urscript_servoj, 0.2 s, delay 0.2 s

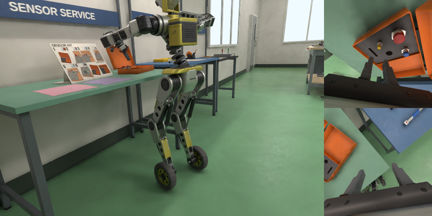R joints 139 76 -113 122 -82 95 -125, 380 -331 1103, 29 -6 -95, -20 -98 0, 70. L joints 72 28 -66 75 -84 89 116, 506 80 946, -14 -44 -89, 95 -31 0, 25. Torso joints 407. Base. Camera -1039 1011 1011, 74 -61 -28, -65 -76 -5
servoj([2.4222, 1.3250, -1.9794, 2.1286, -1.4352, 1.6566, -2.1761]) # right
rq_move(93) # right
servoj([1.2584, 0.4915, -1.1460, 1.3077, -1.4738, 1.5453, 2.0209]) # left
rq_move(197) # left
set_torso([0.407])
set_base([0.000, 0.000, 0.0000])

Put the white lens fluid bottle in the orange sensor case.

servoj([1.4260, 0.2140, -1.3095, 1.0604, -1.6373, 1.6711, 1.7527]) # left
set_base([0.000, 0.000, 0.0001])
